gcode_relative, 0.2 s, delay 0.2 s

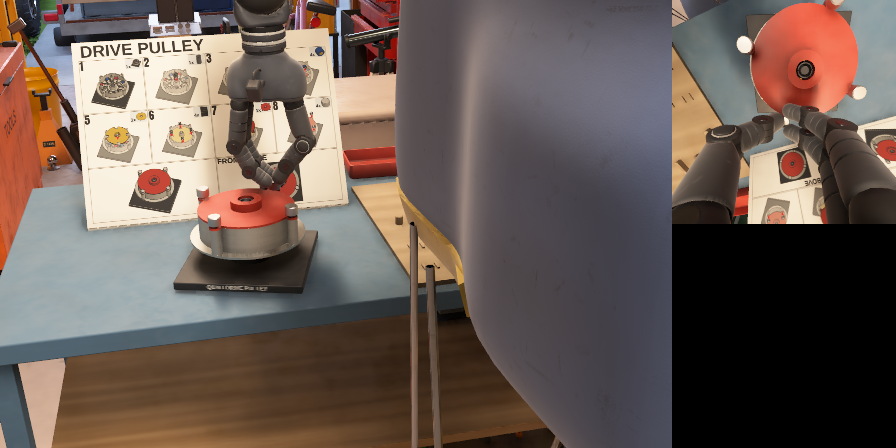R 644 178 117, 0 -1 -100, 48 88 -1, 0, tips 0 -11 176, 15 7 177, -15 10 178. Camera -428 410 534, 87 -26 -42, -30 -95 -2

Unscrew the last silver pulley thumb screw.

G91 G1 X0.4 Y-2.7 Z-0.6 A0.0 B-0.1 C21.7 S0.0
M100 (thumb) 0.0 2.5 -1.3
M100 (index) 0.0 -2.2 -1.1
M100 (middle) 0.0 -1.2 -0.8
